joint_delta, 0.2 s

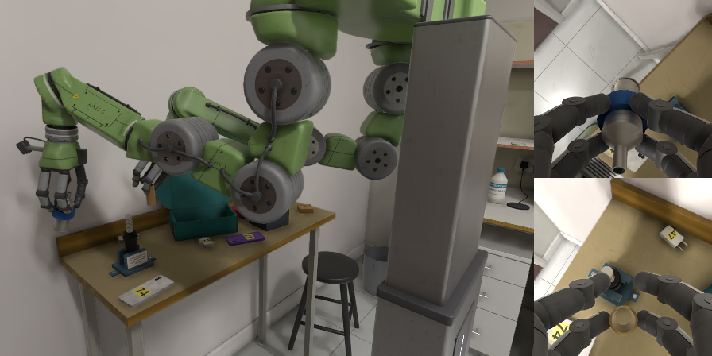R joints -40 11 77 27 25 -100 129, 578 184 241, 46 26 -85, 50 -87 1, 18, tips 18 -17 147, 18 17 147, -18 18 147, -18 -18 146. L joints 21 11 88 15 49 -133 161, 571 387 236, 14 5 -99, 68 -73 5, 14, tips 21 12 144, 18 -18 146, -18 -18 146, -18 17 146. Torso joints 734. Base. Camera -245 622 492, 64 -73 -25, -75 -66 2

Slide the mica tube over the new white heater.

R493633387442480556473499t500500501i500499500m500495499r500503499 L500499503499501498502486t497471482i500546468m500544469r500456470 B500500500
